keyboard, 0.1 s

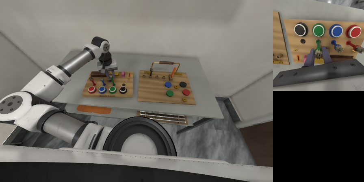R -175 466 435, -1 100 1, -97 0 -26, 25. Base. Head 4 56. Camera 597, 0 83 56, 100 0 0

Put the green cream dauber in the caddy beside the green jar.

> f1 x4
